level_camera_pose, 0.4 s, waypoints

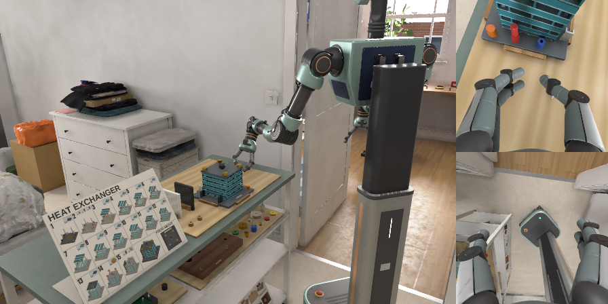R 704 632 1871, 0 100 -1, 90 0 -43, 126, tips 0 -80 143, 12 78 144, -12 79 144. L 44 681 1682, -35 81 -47, -89 -13 44, 24, tips 0 21 146, 12 -20 147, -12 -20 147. Base. Camera 759, -1 33 94, 100 3 0
R676658718500600499590500457126t500500500i500500500m500500500 L511670671465581453411487544024t500500500i500500500m500500500 B500500500

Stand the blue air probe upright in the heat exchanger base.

Rt500501500 L503673675489598485405494530025i500499500
